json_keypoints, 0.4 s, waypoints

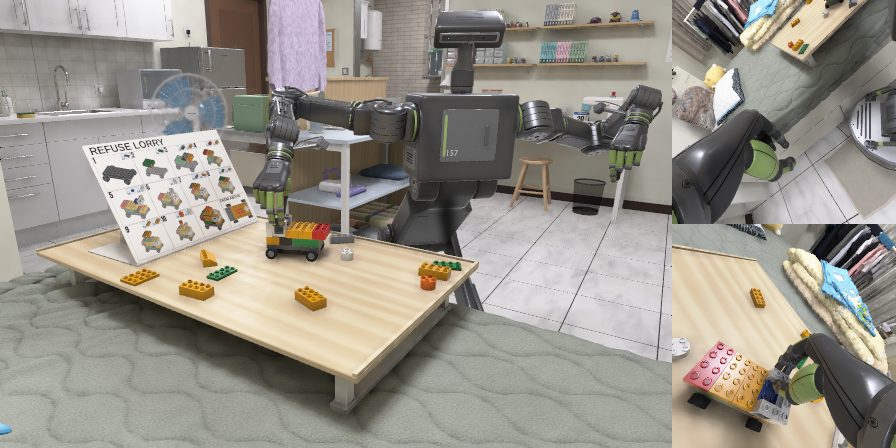R 277 -534 207, 3 -2 -100, 95 -32 3, 11, tips 15 34 124, 24 60 125, 6 60 125, -10 43 56, -22 42 51. L 233 358 275, -1 0 -100, -64 77 0, 6, tips 15 -32 125, 16 -62 125, 6 -43 75, -10 -40 66, -22 -39 60. Base. Camera 1380 -559 529, -95 14 -29, 14 99 0
{"right": {"points": [273.1, -531.9, 327.0, 261.9, -528.8, 206.5, 291.5, -538.8, 207.6], "thumb": [14.9, 33.6, 124.2], "index": [23.8, 59.6, 125.3], "middle": [6.5, 60.0, 125.1], "ring": [-9.8, 42.9, 56.2], "little": [-22.1, 42.0, 50.9]}, "left": {"points": [234.1, 358.2, 395.2, 225.2, 368.1, 275.2, 241.8, 348.3, 275.2], "thumb": [14.7, -31.7, 124.6], "index": [15.6, -61.7, 125.1], "middle": [6.3, -43.4, 74.8], "ring": [-10.0, -40.1, 66.4], "little": [-21.6, -38.8, 60.1]}, "base": [0.0, 0.0, 0.000]}

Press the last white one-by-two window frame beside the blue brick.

{"right": {"points": [272.4, -532.4, 329.1, 257.2, -527.9, 208.5, 295.0, -540.6, 209.9], "thumb": [14.8, 28.5, 124.3], "index": [24.1, 64.3, 125.2], "middle": [6.6, 64.7, 125.0], "ring": [-9.8, 43.0, 56.0], "little": [-22.1, 40.8, 52.1]}, "left": {"points": [234.4, 357.9, 395.3, 225.3, 367.7, 275.4, 242.1, 347.7, 275.3], "thumb": [14.5, -32.0, 124.6], "index": [15.5, -62.7, 125.2], "middle": [6.2, -43.3, 74.9], "ring": [-9.8, -40.1, 66.0], "little": [-21.4, -38.8, 60.2]}, "base": [-0.1, -0.1, 0.000]}
